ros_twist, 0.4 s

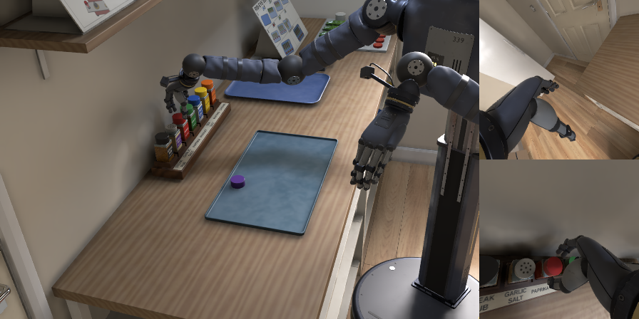R 457 -751 1014, 0 0 -100, -7 -100 0, 56, tips 16 13 124, 23 84 125, 6 84 125, -10 41 59, -22 40 53. L 566 84 1205, 0 0 -100, -100 0 0, 96, tips 15 12 123, 21 -106 124, 4 -106 125, -13 -107 122, -28 -104 102. Base. Camera 1422 618 1882, -56 -63 -54, -71 70 -7

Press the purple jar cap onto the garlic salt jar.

right_twist: {linear: {x: 0.016, y: 0.175, z: 0.048}, angular: {x: -0.01, y: 0.00, z: 0.12}}
right_gripper: {position: 0.056}
right_thumb: {thumb_x: 0.000, thumb_y: 0.000, thumb_z: 0.000}
right_index: {index_x: 0.002, index_y: -0.005, index_z: 0.000}
right_middle: {middle_x: -0.001, middle_y: -0.009, middle_z: 0.000}
right_ring: {ring_x: 0.000, ring_y: 0.002, ring_z: 0.008}
right_little: {little_x: 0.001, little_y: -0.003, little_z: 0.011}
left_twist: {linear: {x: 0.000, y: 0.000, z: 0.000}, angular: {x: 0.00, y: 0.00, z: 0.00}}
left_gripper: {position: 0.096}
left_thumb: {thumb_x: 0.000, thumb_y: 0.000, thumb_z: 0.000}
left_index: {index_x: 0.000, index_y: 0.000, index_z: 0.000}
left_middle: {middle_x: 0.000, middle_y: 0.000, middle_z: 0.000}
left_ring: {ring_x: 0.000, ring_y: 0.000, ring_z: 0.000}
left_little: {little_x: 0.000, little_y: 0.000, little_z: 0.000}
cmd_vel: {linear: {x: 0.000, y: 0.000}, angular: {z: 0.000}}
